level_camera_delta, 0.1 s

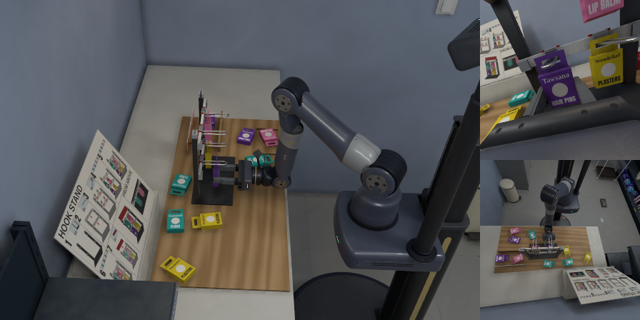R -43 1193 1320, -100 -1 2, 2 1 100, 55. Base. Camera 1277, 2 65 76, 100 -3 0

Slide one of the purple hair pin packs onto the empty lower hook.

R474501501500500500498 B500500500
